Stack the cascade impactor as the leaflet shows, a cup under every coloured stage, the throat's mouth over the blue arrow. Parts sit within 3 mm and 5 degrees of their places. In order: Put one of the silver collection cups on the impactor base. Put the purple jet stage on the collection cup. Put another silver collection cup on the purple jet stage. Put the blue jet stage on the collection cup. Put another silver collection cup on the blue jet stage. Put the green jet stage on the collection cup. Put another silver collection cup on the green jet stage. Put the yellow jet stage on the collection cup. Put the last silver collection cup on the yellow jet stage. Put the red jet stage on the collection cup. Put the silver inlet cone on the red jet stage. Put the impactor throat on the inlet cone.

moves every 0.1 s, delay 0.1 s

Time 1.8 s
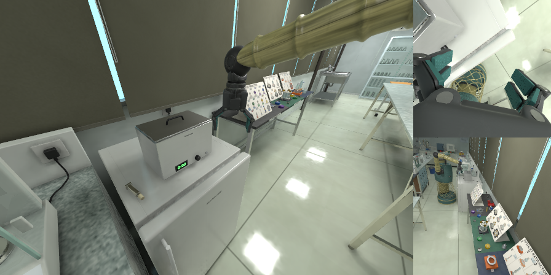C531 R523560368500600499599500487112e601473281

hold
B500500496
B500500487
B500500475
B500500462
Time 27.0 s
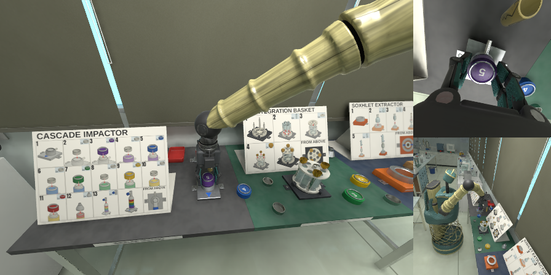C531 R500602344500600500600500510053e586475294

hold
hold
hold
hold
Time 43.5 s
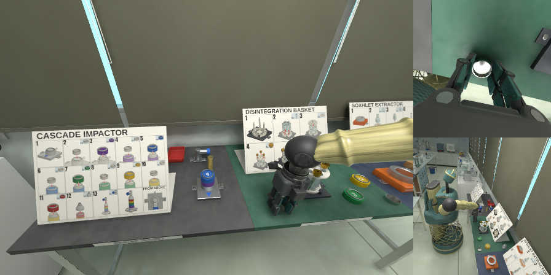C531 R563610320500600500600500509037e648496257

hold
R496488502
R489477504
R475473509e482484508
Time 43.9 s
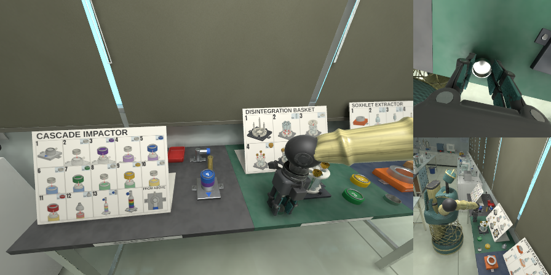C531 R561607320500600500600500510037e646493256

R463476514e472480520
R457480517500500500500e465479527
R455481517e464481527
R454482517e464483527
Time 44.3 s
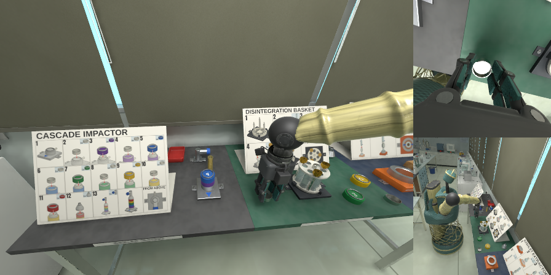C531 R549598325501600500600499510037e636487263

R454483518e463485526
R454484518e463487525
R455483518e464489523
R455483517e464490522
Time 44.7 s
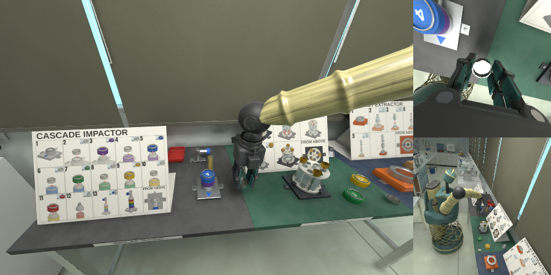C531 R529590333501600500600499509037e620479275

R454484518e463492522
R453487518e462494522
R456492517e463496521
R469504512e473500519
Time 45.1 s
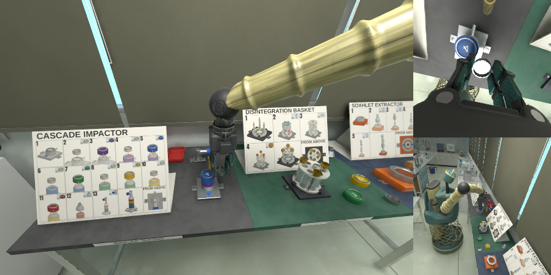C531 R509584340501600500600499510037e603476284

R483514507
R495513502
hold
R500500500
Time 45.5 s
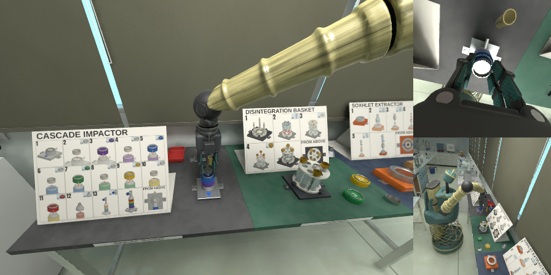C531 R500587344500600500600500509037e594476290

hold
hold
hold
R500503499
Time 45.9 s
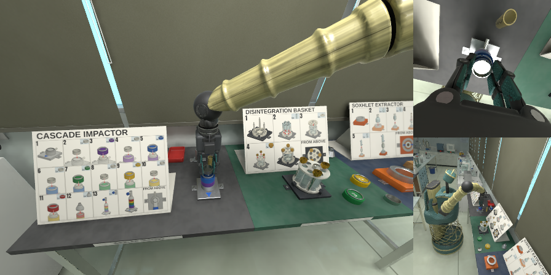C531 R500587344500600500600500509037e594476290

R500506499
R499507500
R499506500
R500505500
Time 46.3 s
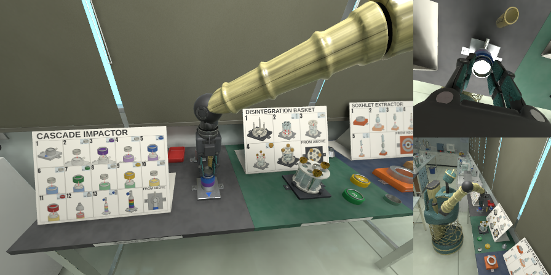C531 R500589344500600500600500509037e593476291

R500505500500500500521
hold
hold
hold
